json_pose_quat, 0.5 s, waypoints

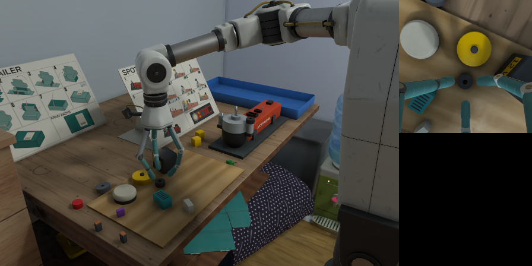R 540 -96 801, -1 0 -100, -10 -100 0, 40, tips 0 -26 200, 23 13 200, -23 13 199. Base. Camera -3 468 1297, 53 -73 -44, -81 -59 0
{"arm": {"position": [0.540, -0.096, 0.801], "rotation": [0.002, 0.999, -0.049, -0.003], "gripper": 0.040, "thumb": [0.000, -0.026, 0.200], "index": [0.023, 0.013, 0.200], "middle": [-0.023, 0.013, 0.199]}, "base": [0.000, 0.000, 0.000]}

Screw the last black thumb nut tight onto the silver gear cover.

{"arm": {"position": [0.542, -0.095, 0.777], "rotation": [-0.001, 0.999, -0.043, 0.001], "index": [0.022, 0.013, 0.200]}}
